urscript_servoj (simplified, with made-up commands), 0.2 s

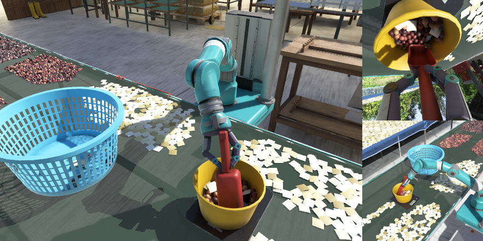R joints -23 50 42 10 64 -131, 613 326 164, 36 56 -74, -65 73 23, 11, tips 0 -13 121, 10 10 122, -10 15 122. Torso joints 507. Camera 1053 546 608, -65 -52 -55, -62 79 -2
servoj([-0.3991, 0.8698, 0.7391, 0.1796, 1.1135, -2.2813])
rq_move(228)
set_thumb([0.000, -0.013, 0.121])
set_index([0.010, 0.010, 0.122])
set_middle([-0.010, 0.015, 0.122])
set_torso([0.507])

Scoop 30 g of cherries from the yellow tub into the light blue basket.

servoj([-0.3980, 0.8338, 0.8654, 0.2401, 1.0222, -2.3093])
rq_move(255)
set_thumb([0.000, 0.005, 0.112])
set_index([0.010, 0.004, 0.120])
set_middle([-0.010, -0.009, 0.109])
